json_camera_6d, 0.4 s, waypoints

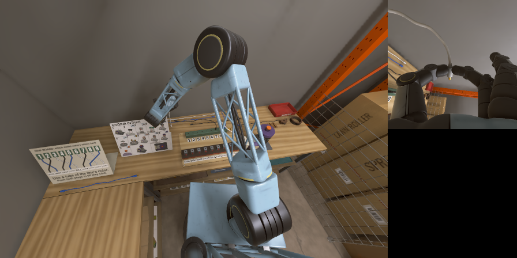R -106 -245 868, 38 -67 64, 4 -68 -74, 5, tips 0 -20 159, 30 93 177, 0 8 162, -30 93 177. Base. Head 3 53. Camera 1004, 0 -60 -80
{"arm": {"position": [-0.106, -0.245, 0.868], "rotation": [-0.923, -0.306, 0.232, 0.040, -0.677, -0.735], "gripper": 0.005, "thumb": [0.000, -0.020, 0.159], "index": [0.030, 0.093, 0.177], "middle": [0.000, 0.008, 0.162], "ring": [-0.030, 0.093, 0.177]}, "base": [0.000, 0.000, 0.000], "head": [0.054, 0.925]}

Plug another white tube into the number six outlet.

{"arm": {"position": [-0.023, -0.174, 0.938], "rotation": [-0.840, -0.455, 0.295, 0.113, -0.679, -0.725], "gripper": 0.000, "thumb": [0.000, -0.010, 0.153], "index": [0.030, 0.093, 0.177], "middle": [0.000, -0.007, 0.153], "ring": [-0.030, 0.094, 0.176]}, "base": [0.000, 0.000, 0.000], "head": [0.054, 0.925]}
